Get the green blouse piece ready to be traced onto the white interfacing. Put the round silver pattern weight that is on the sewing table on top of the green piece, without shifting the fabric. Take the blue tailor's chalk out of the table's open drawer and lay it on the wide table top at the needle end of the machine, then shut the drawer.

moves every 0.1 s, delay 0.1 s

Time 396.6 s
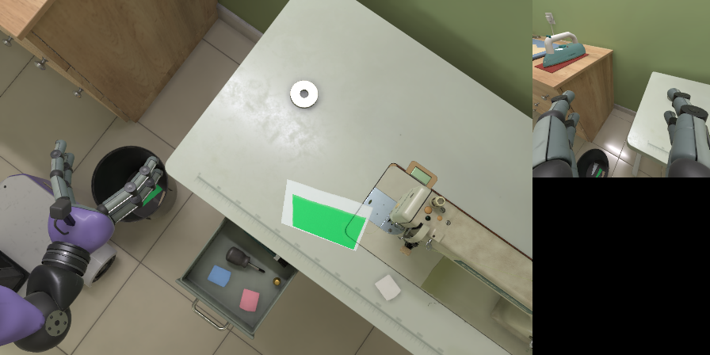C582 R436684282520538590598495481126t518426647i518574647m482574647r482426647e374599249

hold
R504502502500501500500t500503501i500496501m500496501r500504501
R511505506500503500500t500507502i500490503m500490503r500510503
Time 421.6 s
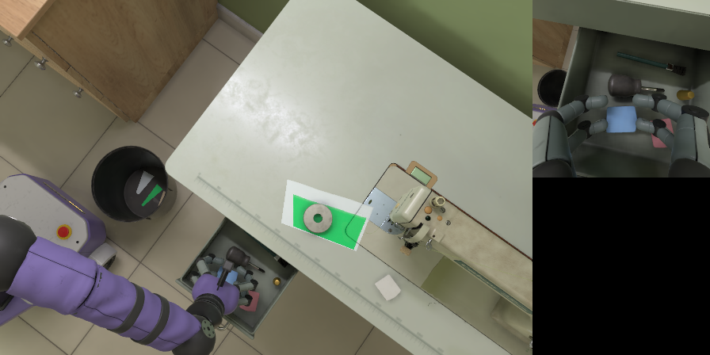C582 R478762235517591539592500460029t518477629i518522629m482527631r482474630e410656247

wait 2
R500491500
R500481500
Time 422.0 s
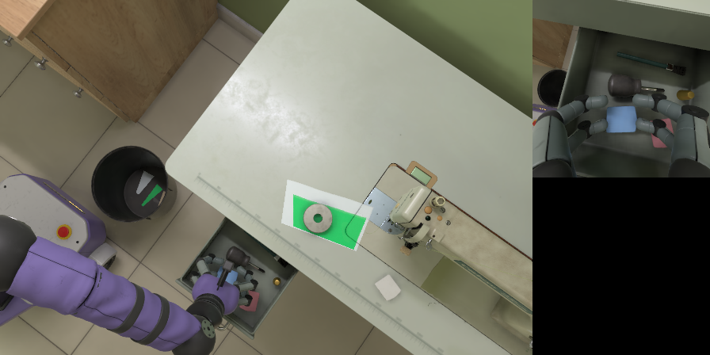C582 R478761235517591539592500460029t518477629i518522629m482527631r482474630e410656247

R500469501
R500461502
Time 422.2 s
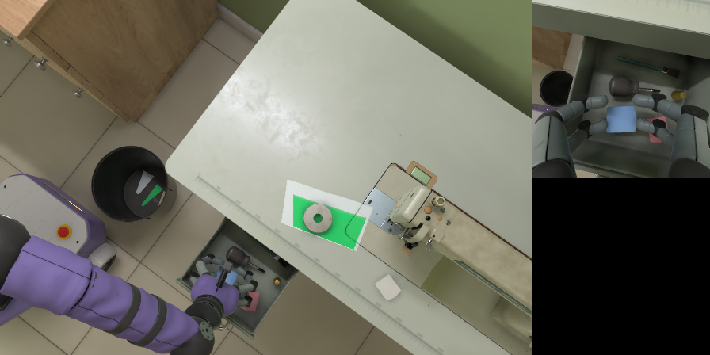C582 R478756235517591539592500460029t518477629i518522629m482527631r482474630e410653248

R501455504
R502455508
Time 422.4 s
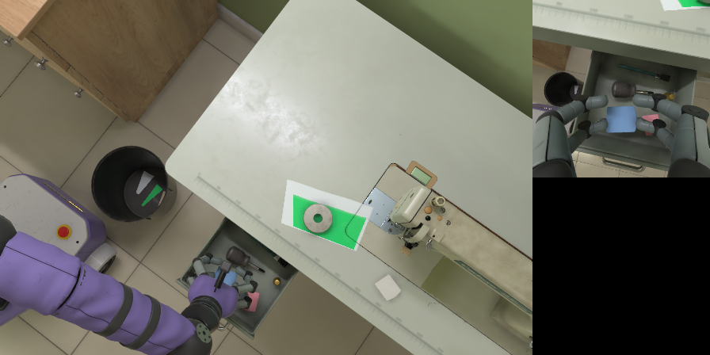C582 R478746236517591539592500460029t518477629i518522629m482527631r482474630e408647249

R505466523
R509481539
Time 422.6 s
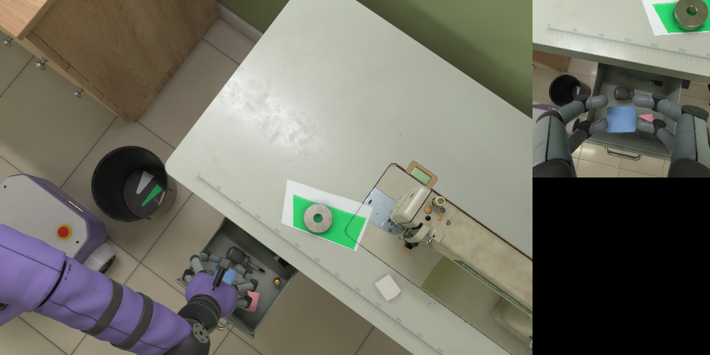C582 R479737238517591539592499460029t518477629i518522629m482527631r482474630e407640251

R511492548
R510498550e503497531
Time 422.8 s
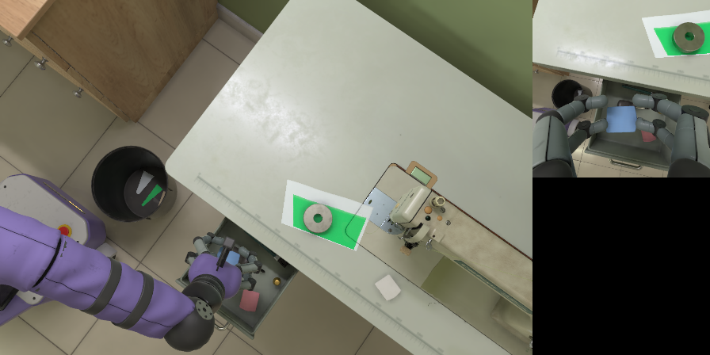C582 R481734248517591539592500460029t518477629i518522629m482527631r482474630e406636257

R510501551
R511501552
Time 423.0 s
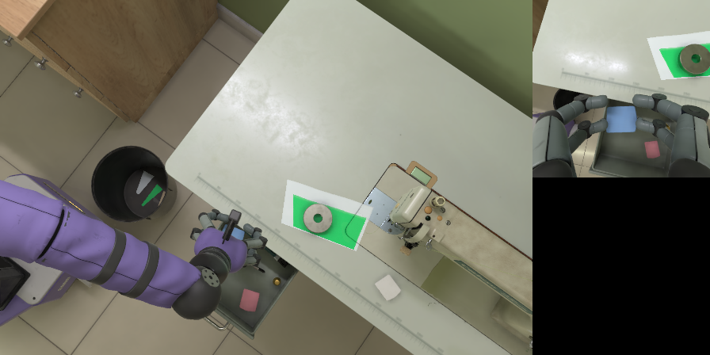C582 R483734260517591539592500460029t518477629i518522629m482527631r482474630e407635263

R511500551
R510502550
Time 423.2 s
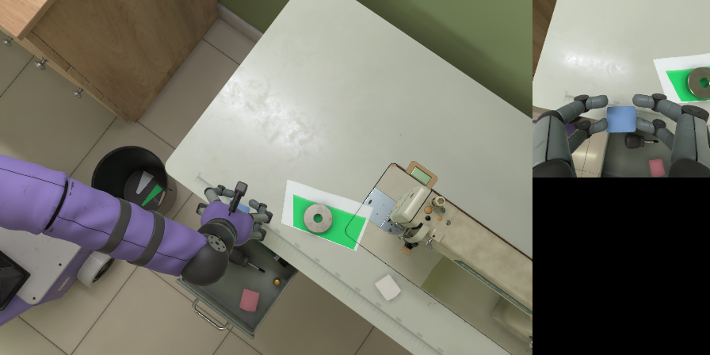C582 R486734271517591539592500460029t518477629i518522629m482527631r482474630e407635270

R509507545
R508512536
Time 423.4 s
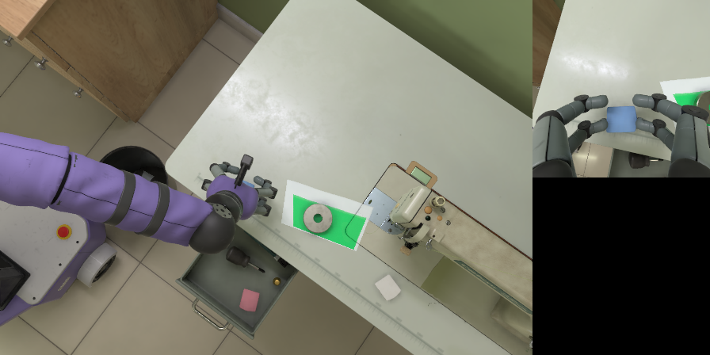C582 R488735282517591539592500460029t518477629i518522629m482527631r482474630e408636276

R504515521
R501514507
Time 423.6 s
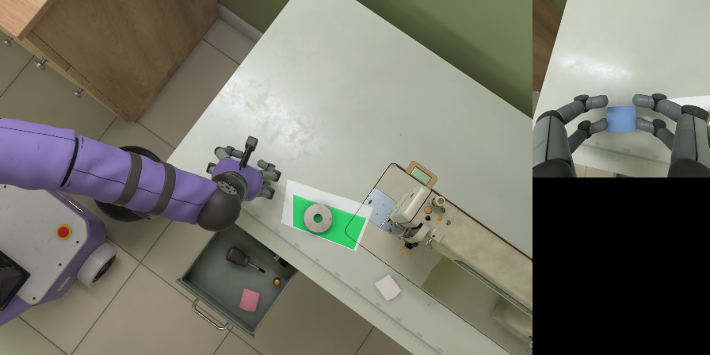C582 R490738290517591539592500460029t518477629i518522629m482527631r482474630e408639280

R500509500
hold
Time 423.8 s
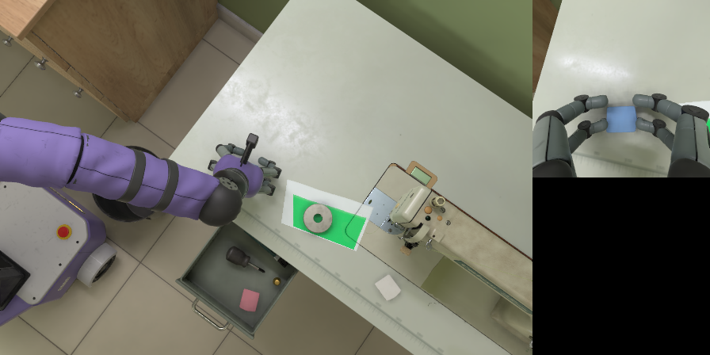C582 R490741290517591539592500460029t518477629i518522629m482527631r482474630e409641281

hold
hold
hold
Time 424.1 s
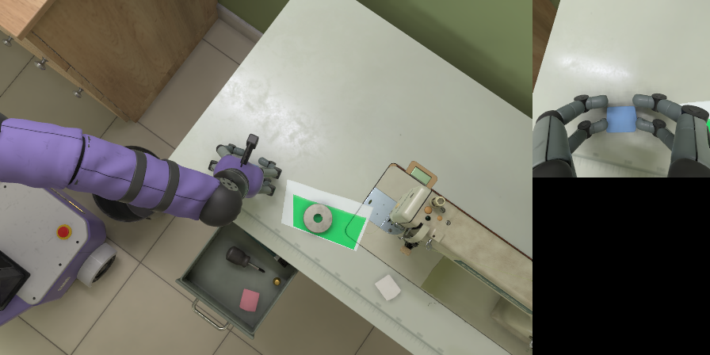C582 R490741290517591539592500460029t518477629i518522629m482527631r482474630e409641280

hold
R500501500
R500503500
R500504500
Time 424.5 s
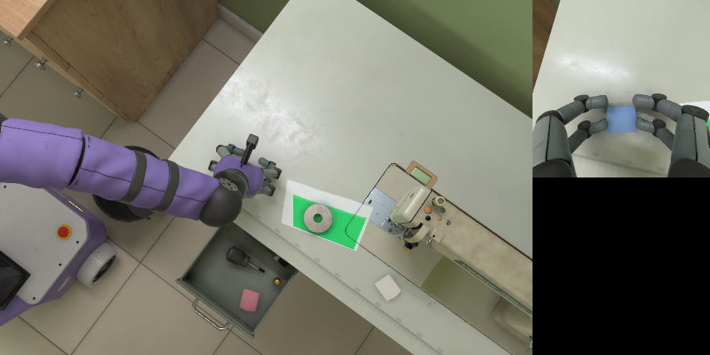C582 R490741290517591539592500460029t518477629i518522629m482527631r482474630e409642280

R500504500
R500504500
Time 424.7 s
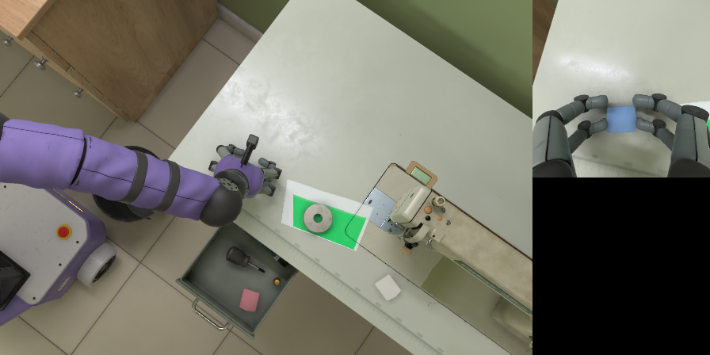C582 R490742290517591539592500460029t518477629i518522629m482527631r482474630e410642280

R500504500
R499505500
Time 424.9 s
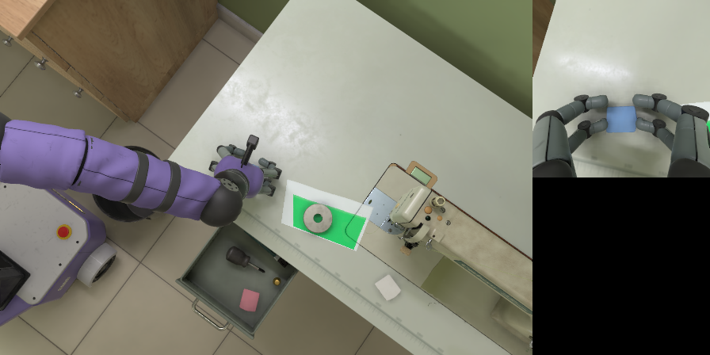C582 R490743290517591539592500460029t518477629i518522629m482527630r482474630e410643280

R500500500
Rt500498501i500502500m500497499r500503499
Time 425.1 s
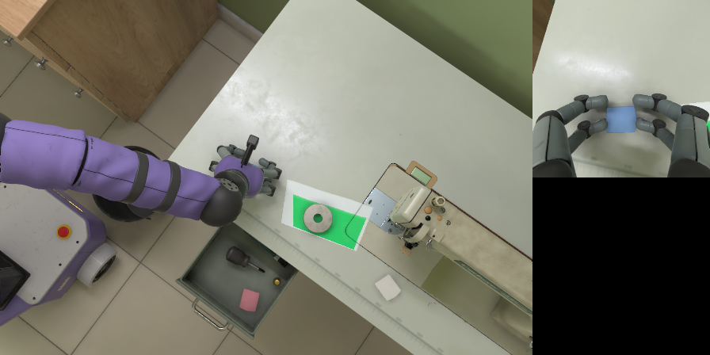C582 R490743290517591539592500460029t518477629i518522629m482527630r482473630e410643280

Rt500495502i500506501m500501500r500499500
Rt500493501i500509501m500504500r500496500
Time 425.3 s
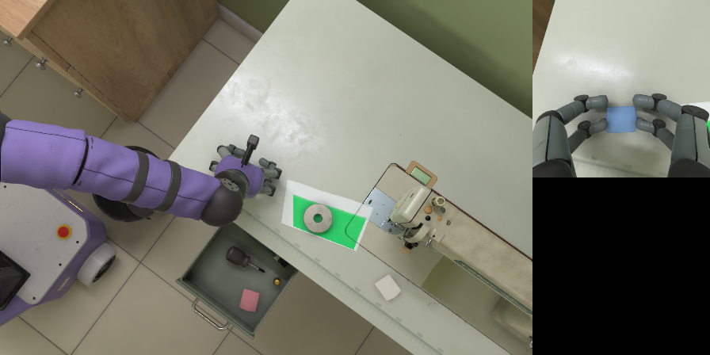C582 R490743290517591539592500460030t518476629i518522629m482527630r482473630e410643280

Rt500494500m500505500r500495500
Rt500496500
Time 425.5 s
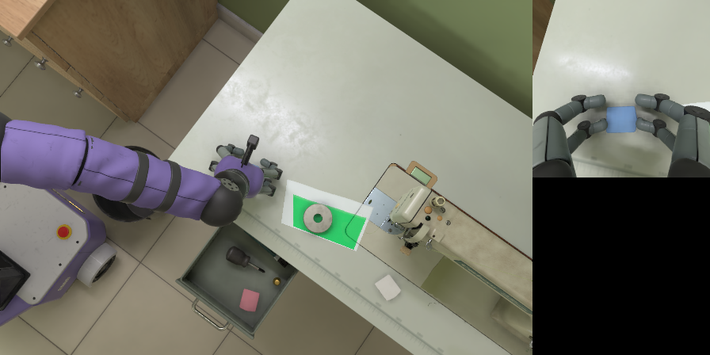C582 R490743290517591539592500460038t518472630i518527630m482528630r482473630e410643280

Rm500504501r500497501
R500498500r500498501
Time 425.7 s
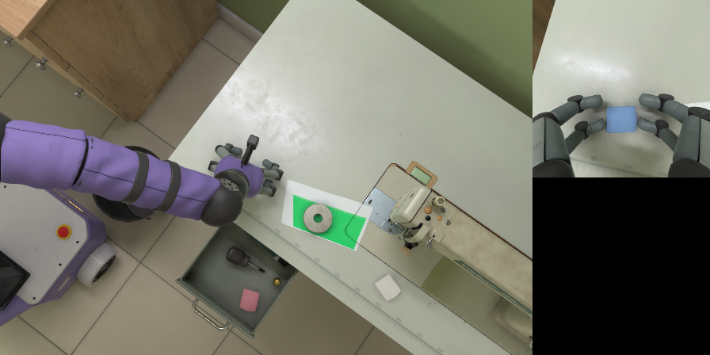C582 R490743290517591539592500460045t518469630i518530630m482531630r482470630e410643280

R500495500r500498501
R500490500m500500499r500499500
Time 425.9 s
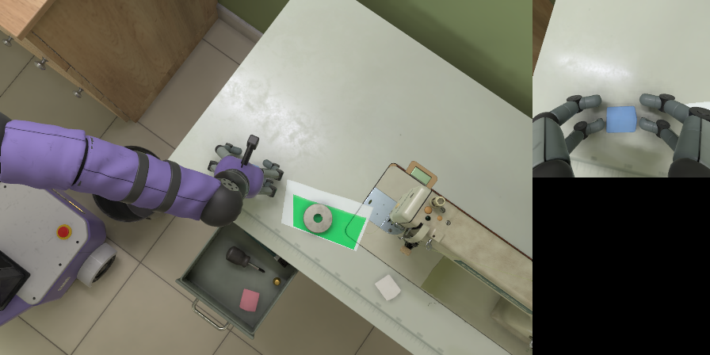C582 R490743290517591539592500460047t518468630i518531630m482532631r482469631e410643280

R500485500m500499499r500500499
R500487500m500499500r500501500
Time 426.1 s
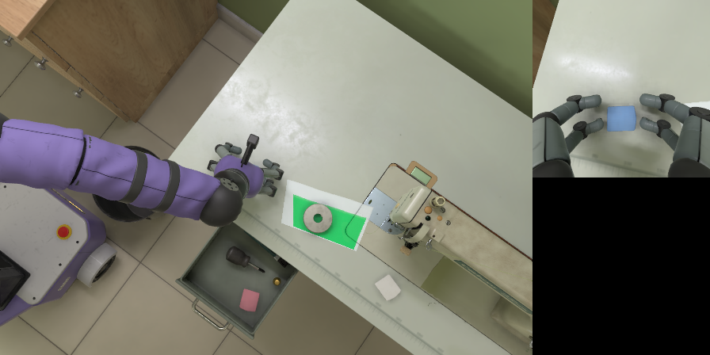C582 R490741290517591539592500460047t518468630i518531630m482533631r482468631e409641280

hold
hold
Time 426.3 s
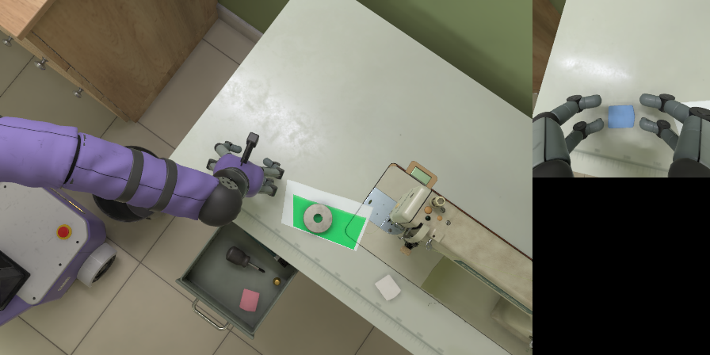C582 R490738290517591539592500460047t518468630i518531630m482532630r482468630e409640280

hold
R499498499t500499501i500502501m500501501r500499501
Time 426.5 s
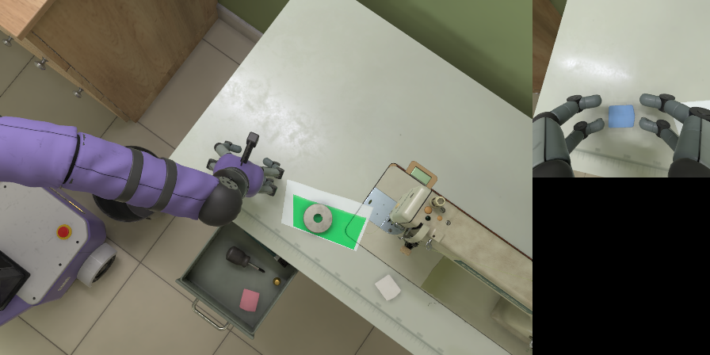C582 R490738290517591539592500460047t518468630i518531630m482532631r482469631e409639280

R497493496t500496506i500507509m500506508r500493508
R494486490t500496506i500504504m500503503r500497503
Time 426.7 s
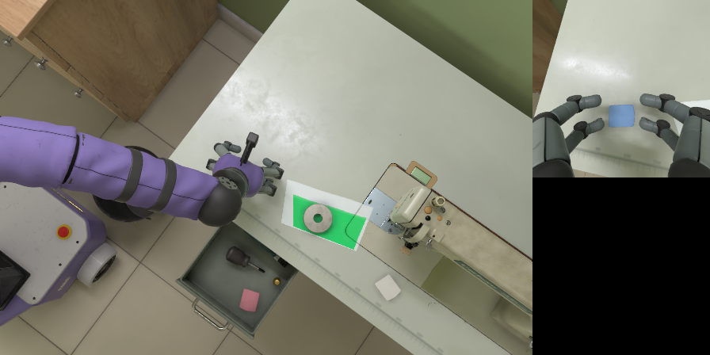C582 R490737290517591539592500460048t518468631i518532631m482533631r482468631e408639280

R490483478501501499500t500495507i500507509m500507509r500493509
R486485466502502499500t500491511i500510511m500510511r500490511
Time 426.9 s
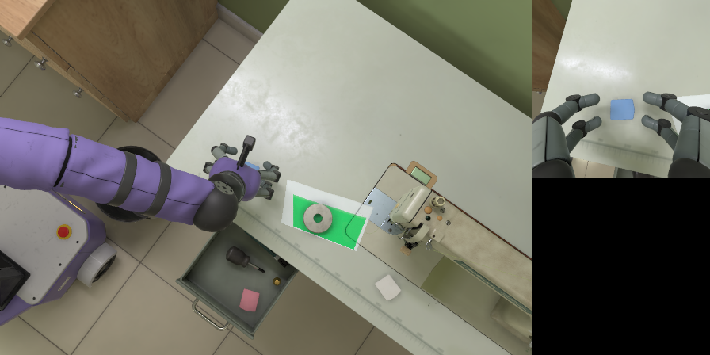C582 R488734287517590539592500460056t518464636i518536636m482536636r482464636e407636280

R484492456502503499500t500484510i500514510m500511509r500489509
R484499451502503499500t500481506i500516505m500516505r500484505
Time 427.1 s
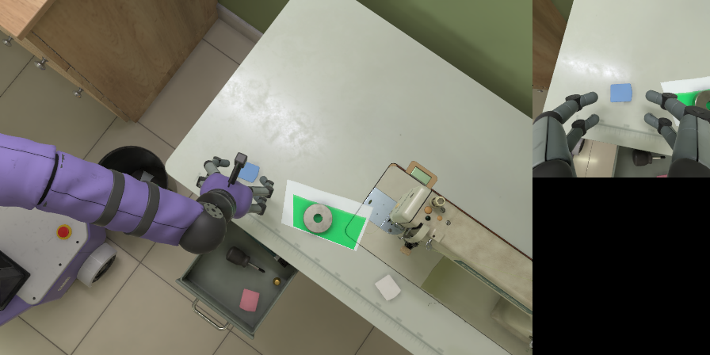C582 R485731278519590540591499458069t518459643i518544644m482544644r482456644e405632275

R484502449503504499500t500481501i500517501m500517501r500483501
R484503449504504499500t500487500i500513500m500515501r500485501
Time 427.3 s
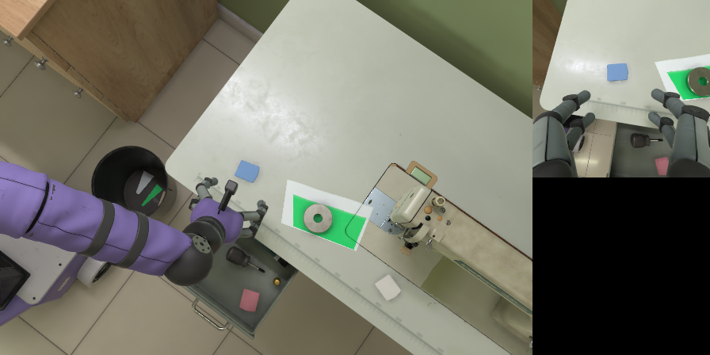C582 R481731267521589541590499456091t518446647i518553647m482552646r482448646e404629269

R484503449503504498500i500508500r500491500e496499470
R484503449503504498500e495501471
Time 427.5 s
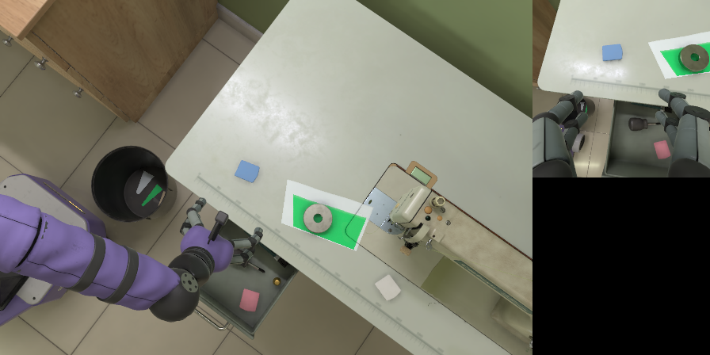C582 R477732256524587543588500453109t518437647i518562647m482562647r482438647e403628261

R484502449503504498500m500501500
R484503449503504499500
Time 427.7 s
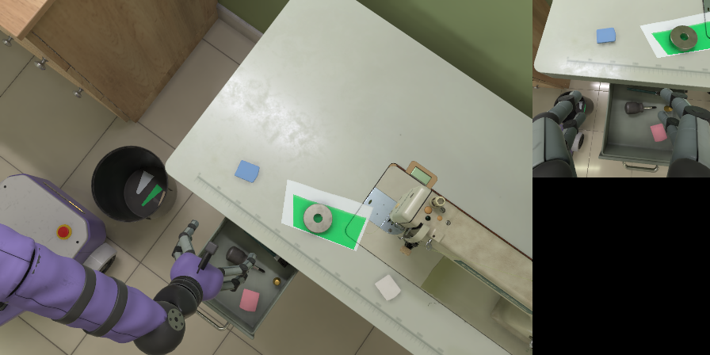C582 R474732244526586544586499450112t518436647i518564647m482564647r482436647e402628255

R484503449503504499500
R484503450503504498500
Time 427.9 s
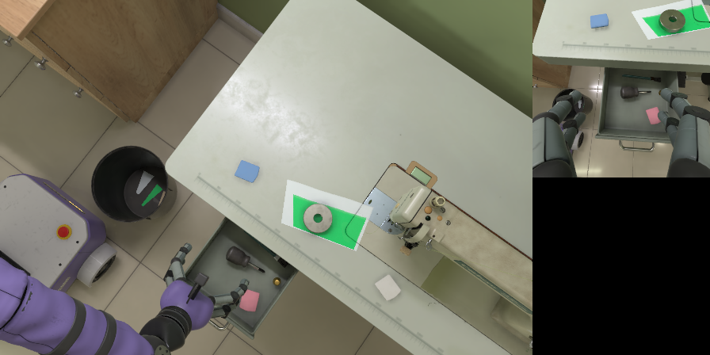C582 R470733233529585545585499447112t518436647i518564647m482564647r482436647e401629247

R484505451503504498500
R486509453502504499500
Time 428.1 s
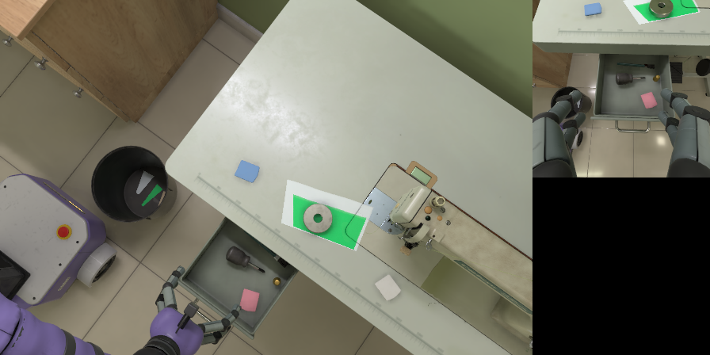C582 R467734221532583546583499444112t518436647i518564647m482564647r482436647e399631240

R488520460502503499500
R491531469502502499500
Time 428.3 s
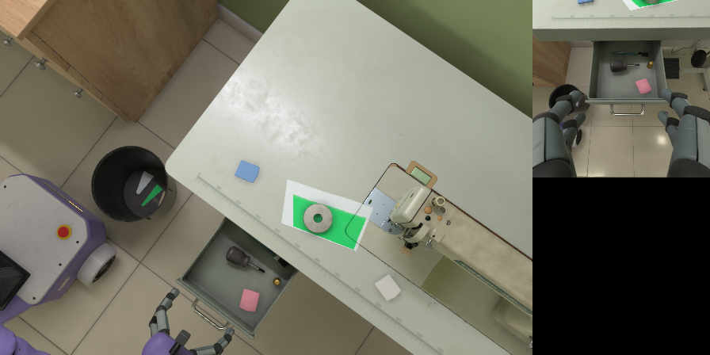C582 R464736211533582546582500442112t518436647i518564647m482564647r482436647e397635233

R496539482501502499500
R499542494
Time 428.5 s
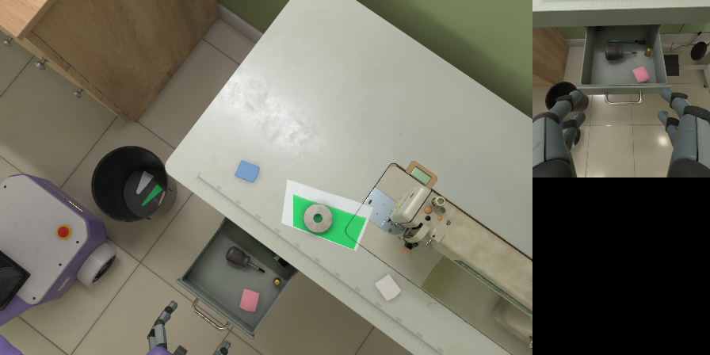C582 R462744205535581547581500441112t518436647i518564647m482564647r482436647e397641227

R501541501
R503537504
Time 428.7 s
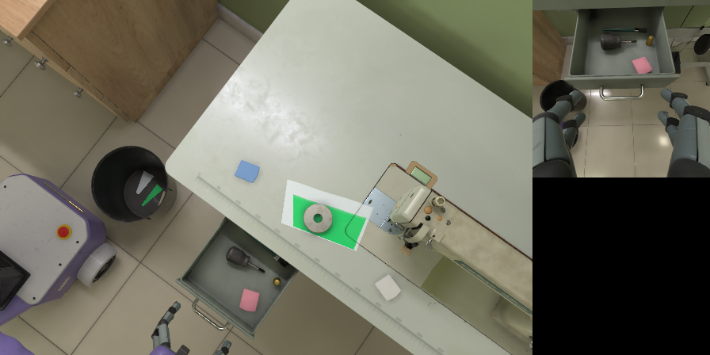C582 R462754205535581547580500441112t518436647i518564647m482564647r482436647e398648224

R506524507e507520502
R507511509e506509506
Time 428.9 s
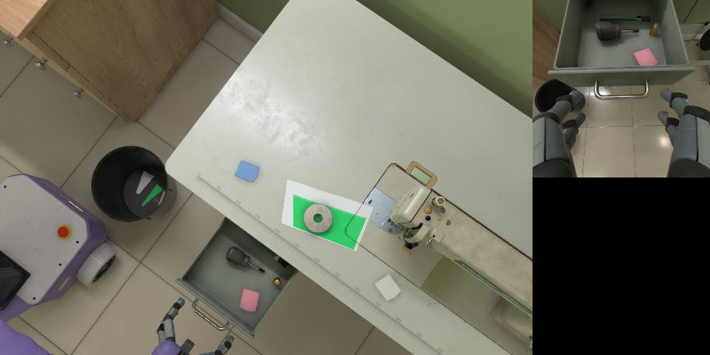C582 R463762206535581547580500440112t518436647i518564647m482564647r482436647e399655223

R504503507e504502505
hold
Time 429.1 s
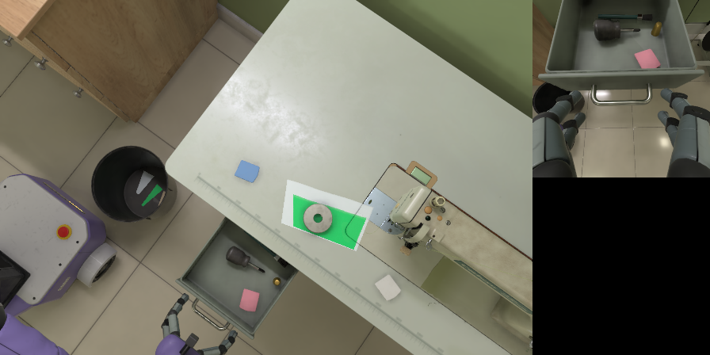C582 R465763208535581547580500441112t518436647i518564647m482564647r482436647e400657224

hold
hold
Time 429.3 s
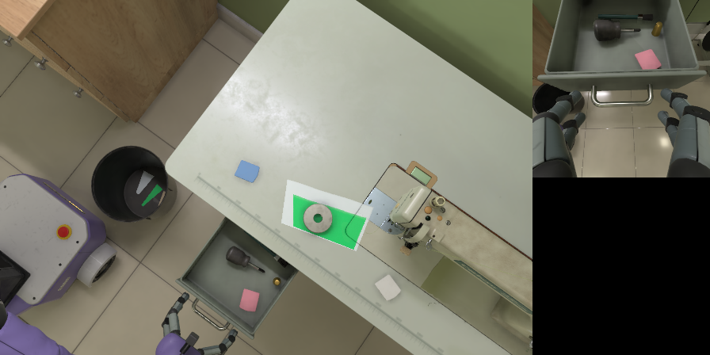C582 R465763208535581547580500440112t518436647i518564647m482564647r482436647e400657224

R503500504
R506500509
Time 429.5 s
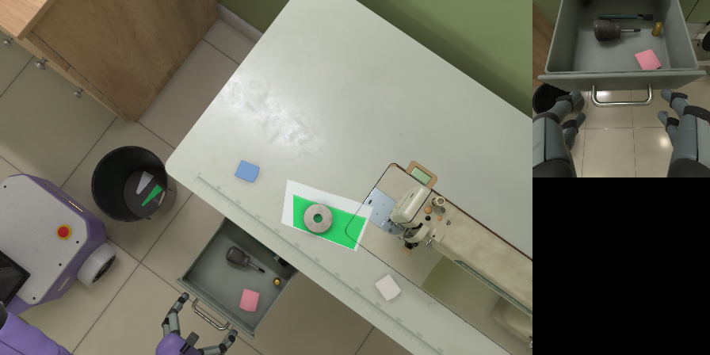C582 R465763208535581547580500440112t518436647i518564647m482564647r482436647e400657225

R509500513
R512499516
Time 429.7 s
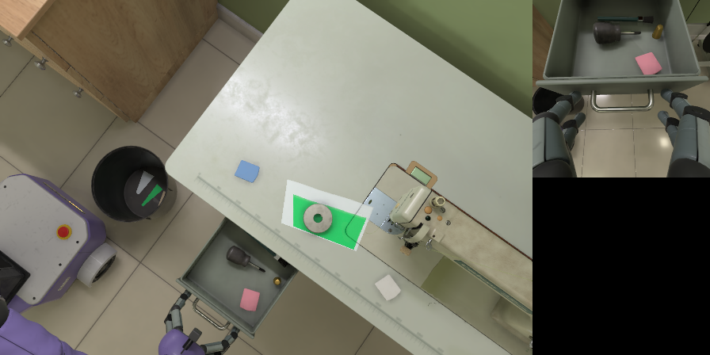C582 R466763211535581547580500440112t518436647i518564647m482564647r482436647e401657226

R517499523
R521500529
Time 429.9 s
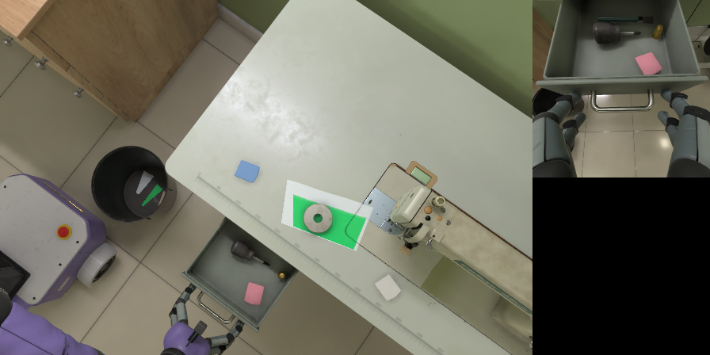C582 R469763214535581547580500440112t518436647i518564647m482564647r482436647e402657227

R523500531
R523500531
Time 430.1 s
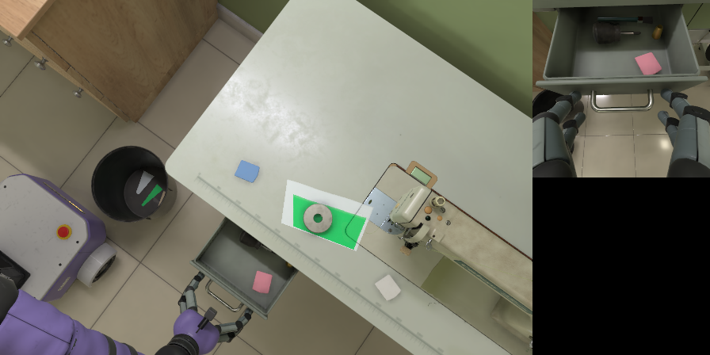C582 R474763221535581547580500440112t518436647i518564647m482564647r482436647e404657231

R523499532
R523499532
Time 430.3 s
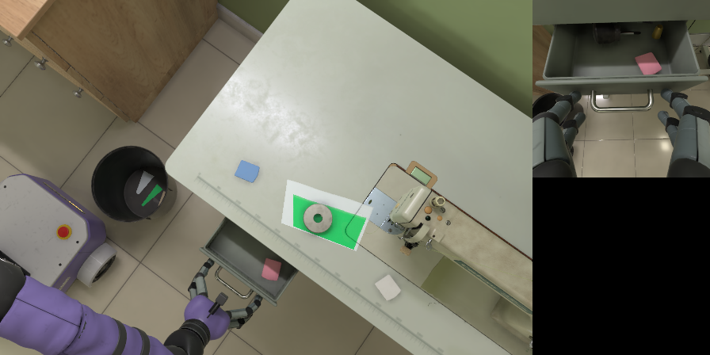C582 R479763228535581547580500440112t518436647i518564647m482564647r482436647e406658235

R523499531
R521500528
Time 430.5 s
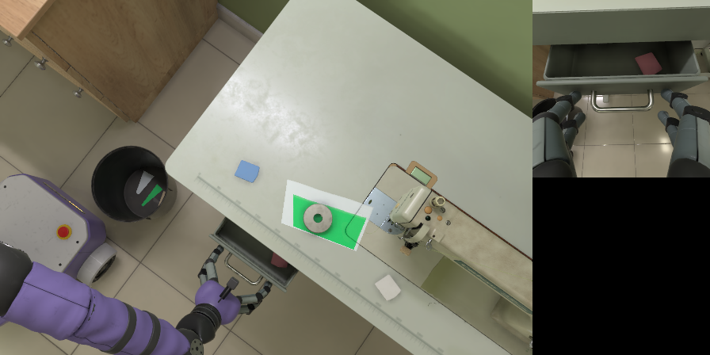C582 R484763235535581547580500440112t518436647i518564647m482564647r482436647e408659239

R516500522
R511500515
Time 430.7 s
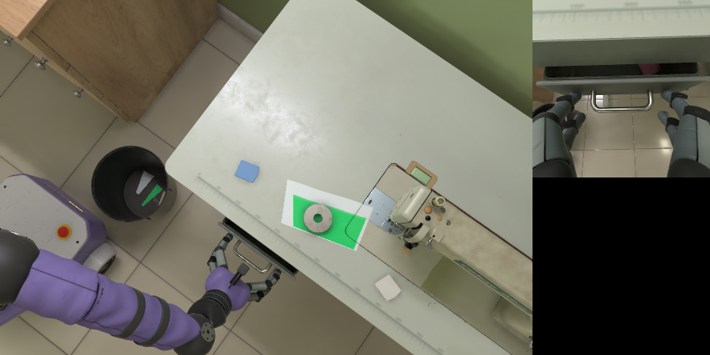C582 R489763241535581547580500440112t518436647i518564647m482564647r482436647e410661243

R506500508
R502500503t501501500
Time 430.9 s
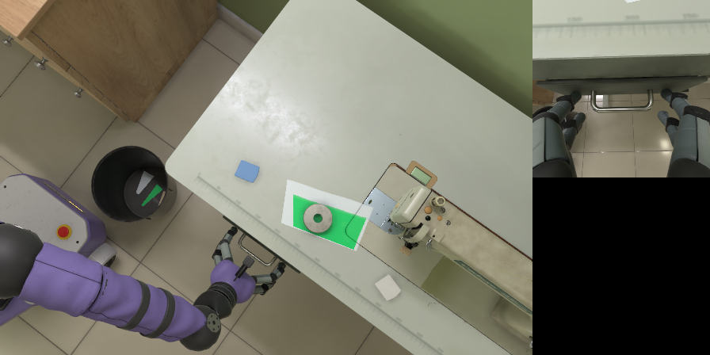C582 R491763244535581547580500440112t518436647i518564647m482564647r482436647e410662245

hold
Ri500500499
hold
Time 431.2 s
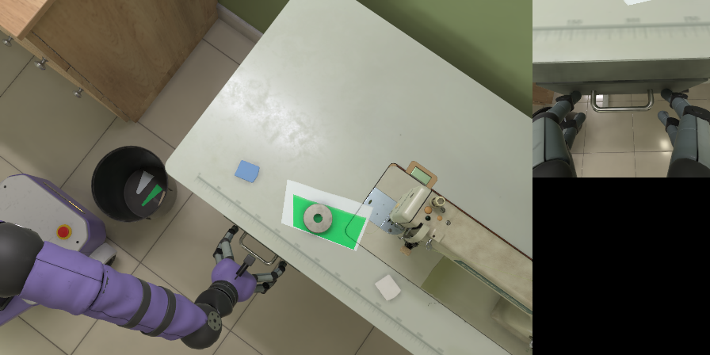C582 R491763244535581547580500441112t519436646i518564646m482564647r482436647e410662245

hold
R501499501
R502499502i500500501
R502500502
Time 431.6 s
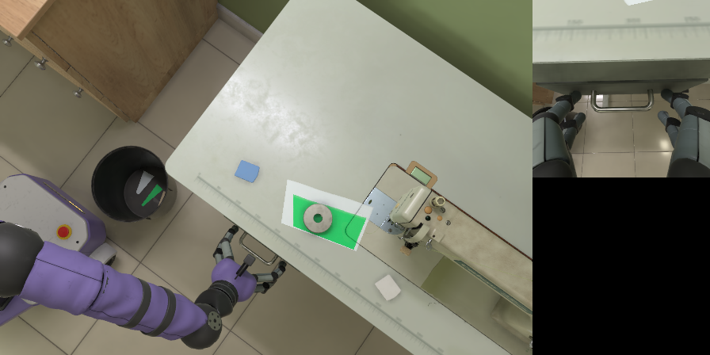C582 R491763244535581547581500441112t519436646i518564646m482564647r482436647e410662245

R502500502
R502500502
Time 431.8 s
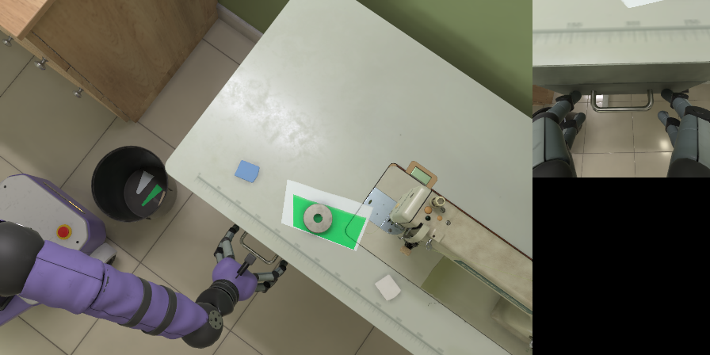C582 R492763245535581547581500441112t519436646i518564646m482564647r482436647e411662246

R502500503
Rt500501500
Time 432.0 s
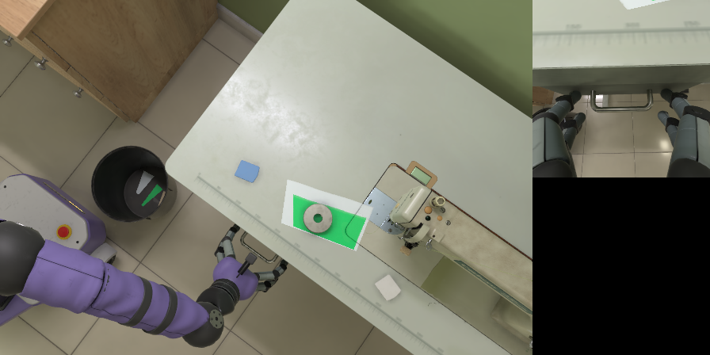C582 R492763245535581547580500441112t519436646i518564647m482564647r482436647e411662246

R501500502
R501500503
